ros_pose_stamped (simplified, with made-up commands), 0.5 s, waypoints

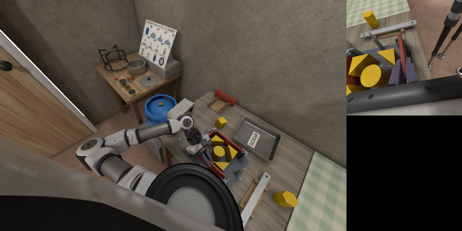R 446 -85 880, -39 -68 -61, -87 49 1, 9. Base. Camera 241 24 1434, 59 20 -79, 32 -95 0
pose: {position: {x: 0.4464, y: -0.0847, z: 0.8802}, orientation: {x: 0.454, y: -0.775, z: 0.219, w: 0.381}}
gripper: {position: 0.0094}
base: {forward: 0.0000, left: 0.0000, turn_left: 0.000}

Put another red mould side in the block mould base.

pose: {position: {x: 0.4467, y: -0.0855, z: 0.8545}, orientation: {x: 0.455, y: -0.775, z: 0.219, w: 0.379}}
gripper: {position: 0.0004}
